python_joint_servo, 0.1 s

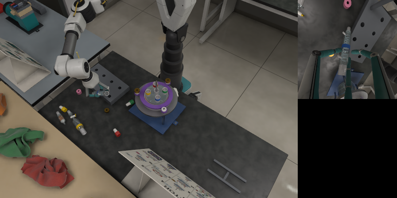R joints 82 13 -87 59 -92 100 44, 555 -9 102, -27 -11 -96, -96 -3 28, 33, tips 0 -28 201, 15 14 200, -14 14 200. Torso joints 333. Base. Camera 861 740 1130, -37 -43 -82, -74 68 -2
arm.servo_j([1.432, 0.222, -1.526, 1.030, -1.608, 1.750, 0.767])
arm.gripper.move(0.033)
arm.move_thumb(0.000, -0.028, 0.201)
arm.move_index(0.015, 0.014, 0.200)
arm.move_middle(-0.014, 0.014, 0.200)
torso.move(0.333)
base.move(0.000, 0.000, 0.000)

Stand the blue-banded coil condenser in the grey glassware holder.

arm.servo_j([1.428, 0.260, -1.502, 1.081, -1.587, 1.739, 0.784])
arm.gripper.move(0.017)
arm.move_thumb(0.000, -0.020, 0.200)
arm.move_index(0.015, 0.010, 0.200)
arm.move_middle(-0.015, 0.003, 0.198)
